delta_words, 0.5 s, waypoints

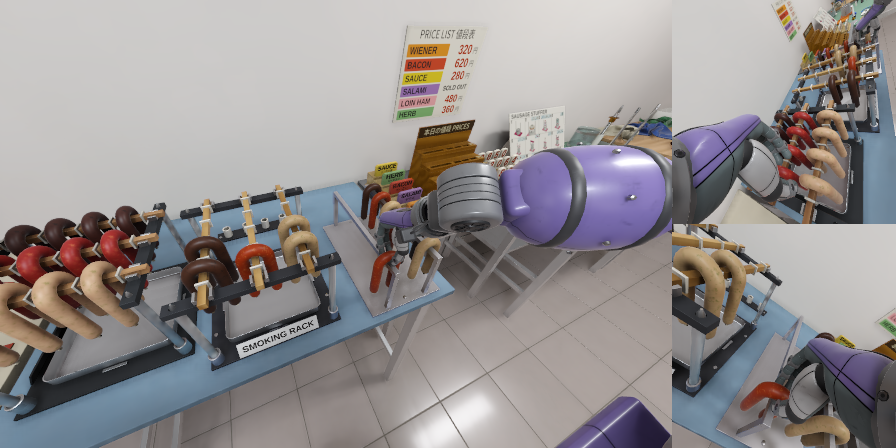R 113 353 320, 1 100 -2, -35 3 94, 18, tips 15 30 124, 24 62 126, 6 63 125, -10 40 64. L -529 193 154, 0 100 0, -39 0 -92, 30, tips 15 -24 125, 24 -69 125, 6 -69 125, -10 -40 66. Base. Camera 1311, 0 64 76, 100 0 0

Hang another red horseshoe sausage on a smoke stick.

R up 93 tipaway 0 close 15t501511497i499494498m500493498r500500496 L right 0t500500500i500501500m500500500r500500500 B500500500
